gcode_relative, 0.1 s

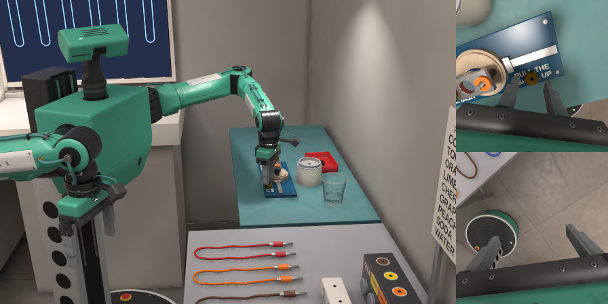R 424 -550 255, 0 0 -100, 0 -100 0, 110. L 524 279 50, 0 0 -100, -7 -100 0, 41. Base. Camera 1022 -1252 812, -36 85 -38, 92 38 -2

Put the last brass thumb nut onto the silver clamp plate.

T2 G91 G1 X-0.1 Y-0.1 Z-5.8 A0.0 B0.0 C0.0 S34.7
